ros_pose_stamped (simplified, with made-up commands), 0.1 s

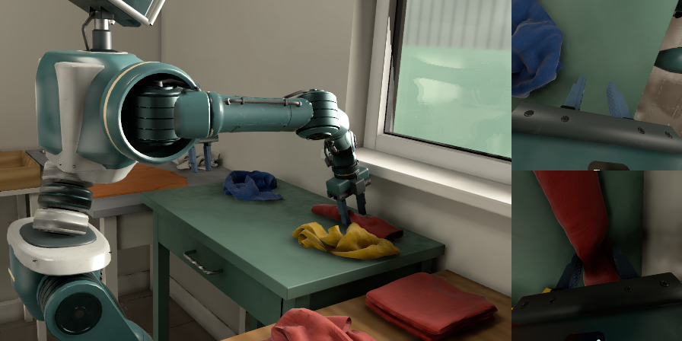R 648 -135 849, 31 0 -95, 95 1 31, 50. L 405 259 912, 0 -26 -97, -100 -1 0, 36. Base. Camera -340 -1106 1291, 55 80 -24, 83 -56 4
right_pose: {position: {x: 0.6478, y: -0.1353, z: 0.8489}, orientation: {x: 0.695, y: 0.701, z: 0.111, w: 0.112}}
right_gripper: {position: 0.0501}
left_pose: {position: {x: 0.4051, y: 0.2593, z: 0.9119}, orientation: {x: 0.706, y: -0.696, z: 0.093, w: 0.092}}
left_gripper: {position: 0.0360}
base: {forward: 0.0000, left: 0.0000, turn_left: 0.000}

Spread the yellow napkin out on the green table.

right_pose: {position: {x: 0.6469, y: -0.1351, z: 0.8539}, orientation: {x: 0.696, y: 0.702, z: 0.105, w: 0.111}}
left_pose: {position: {x: 0.4050, y: 0.2593, z: 0.9118}, orientation: {x: 0.706, y: -0.696, z: 0.093, w: 0.092}}
